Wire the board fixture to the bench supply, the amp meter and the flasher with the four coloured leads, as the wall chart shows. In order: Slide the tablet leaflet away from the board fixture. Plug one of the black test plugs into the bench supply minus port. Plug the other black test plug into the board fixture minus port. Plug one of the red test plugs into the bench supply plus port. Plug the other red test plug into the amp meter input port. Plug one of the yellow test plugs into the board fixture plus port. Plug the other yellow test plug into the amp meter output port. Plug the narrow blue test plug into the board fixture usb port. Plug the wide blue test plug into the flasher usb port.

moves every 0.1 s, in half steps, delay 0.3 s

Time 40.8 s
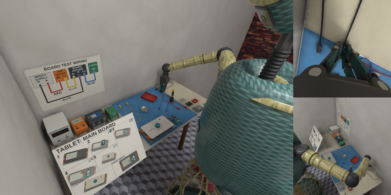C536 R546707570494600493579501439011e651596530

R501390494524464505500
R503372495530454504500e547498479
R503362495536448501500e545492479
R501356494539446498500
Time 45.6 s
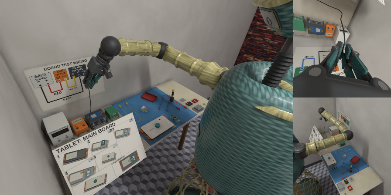C536 R431602414443582500437456435011e527588510

R500498502
R500498502
hold
hold
hold
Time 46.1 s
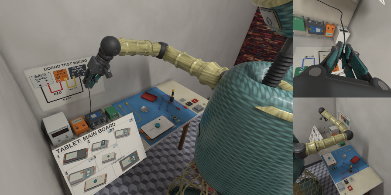C536 R431602414443582500437456436011e528588510

R497510495
R489524492500500498500
R478546485e482524486
R468564477502500498500e473530480
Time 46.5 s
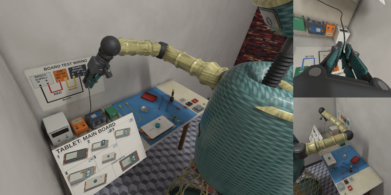C536 R430602414443582500437456436011e528588510

R461582472
R457590469500500502500e474546476
R455594469497500504500e475554474
R455596469497500505500e478558475
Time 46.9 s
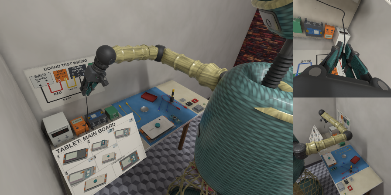C536 R425614411444583501437458435011e524593507

R455598469497498505500e479558473
R454596466e477550471
R454596466497500504500e476552467
R454596466497500504500e478554465
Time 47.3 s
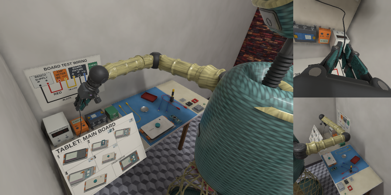C536 R415635404443582499437456436011e518603501

R455596469e479552463
R455596469498500500500e476546458
R456596467498500491500e469538451
R456596467502500482500e461532439
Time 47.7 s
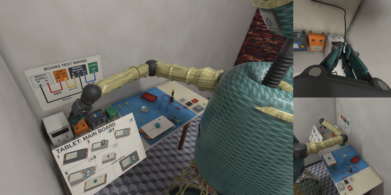C536 R406654398442581498438454436011e513615494

R455598469506500469500e449526418
R457594471509502457500e439516398
R460588476510502451500e436512383
R463578482510502451500
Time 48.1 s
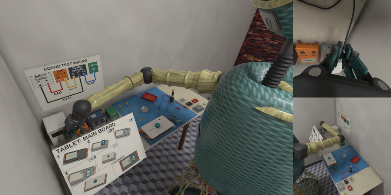C536 R395678390451587498434461436011e505623482

R466562495508502461500
R470542508508502473500
R476524518505500487500
R480510520
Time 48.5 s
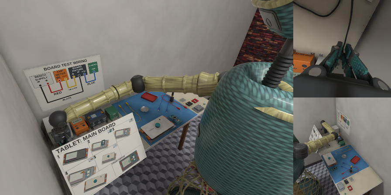C536 R386697385485599504424491435011e492627457

R486502518
R492500511
hold
hold
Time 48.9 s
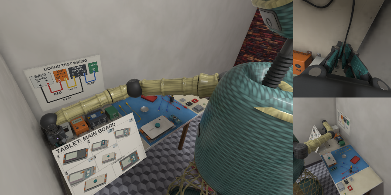C536 R381702389494600507424500435011e487627444

hold
hold
hold
hold
hold
